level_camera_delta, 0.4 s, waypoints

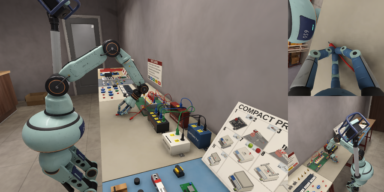R -182 482 1010, -67 73 -16, 71 69 16, 2, tips 0 -12 148, 7 1 144, -7 1 144. Base. Camera 499, 0 33 94, 100 1 0

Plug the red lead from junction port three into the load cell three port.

R508459507500500500501t500496496i487497492m514497492 B500500500
